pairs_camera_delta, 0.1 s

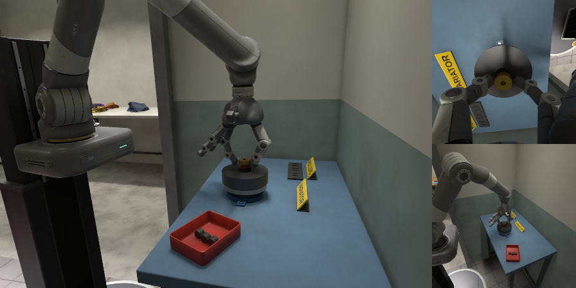R 81 42 780, 4 96 26, -88 -9 47, 38, tips 0 -32 176, 30 125 157, 0 29 178, -30 124 157. Base. Camera 361, -4 -96 -26

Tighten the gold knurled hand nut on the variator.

position x=+0 y=+0 z=+0 rotation rx=+0.0 ry=+0.3 rz=+0.1 grip=-1 thumb thumb_x=+0 thumb_y=+0 thumb_z=+0 index index_x=+0 index_y=+0 index_z=+0 middle middle_x=+0 middle_y=-1 middle_z=+0 ring ring_x=+0 ring_y=+0 ring_z=+0 | base forward=+0 left=+0 turn_left=+0.0
